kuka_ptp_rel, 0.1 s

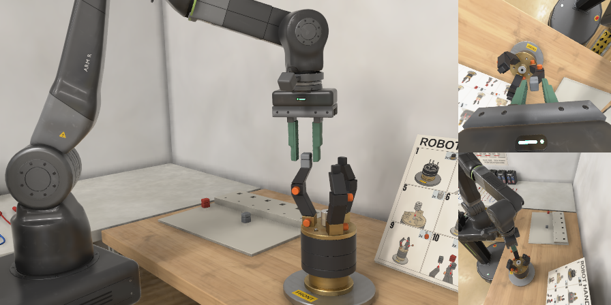R joints 41 28 81 1 70 -61, 390 -364 272, 2 1 -100, -34 94 0, 30. Torso joints 529. Base. Camera -393 -896 466, 72 67 -19, 67 -74 -4

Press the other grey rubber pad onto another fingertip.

PTP_REL {A1 -0.09, A2 -0.77, A3 -1.29, A4 -0.02, A5 2.05, A6 0.14}
